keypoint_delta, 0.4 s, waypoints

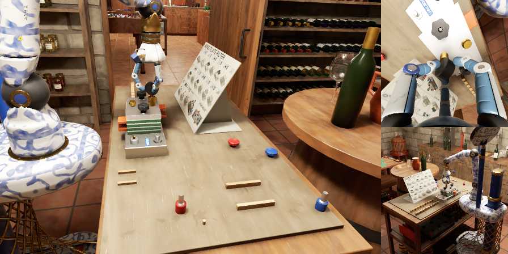R -120 289 860, -1 100 1, -61 -1 80, 32, tips 0 -18 147, 25 14 147, -21 14 147. Base. Camera 479, 2 45 89, 100 -4 0

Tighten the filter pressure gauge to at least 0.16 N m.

R501500500461500501540501498t500507498i493496497m506495497 B500500500
